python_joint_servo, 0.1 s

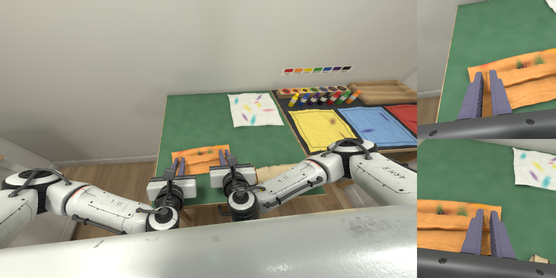R joints 53 29 -107 131 -13 -105 103, 407 -93 846, 84 -2 -54, -2 -100 0, 13. L joints 51 28 -108 132 -16 -106 101, 388 77 846, 84 -2 -54, -2 -100 0, 13. Torso joints 363. Base. Head -6 54. Camera 142 -7 1322, 58 -6 -81, -10 -100 0
right.servo_j([0.922, 0.514, -1.869, 2.289, -0.223, -1.828, 1.790])
right.gripper.move(0.013)
left.servo_j([0.882, 0.483, -1.882, 2.309, -0.271, -1.848, 1.761])
left.gripper.move(0.013)
torso.move(0.363)
base.move(0.000, 0.000, 0.000)
head.move(-0.098, 0.949)

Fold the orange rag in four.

right.servo_j([0.922, 0.516, -1.870, 2.290, -0.225, -1.828, 1.790])
head.move(-0.101, 0.949)
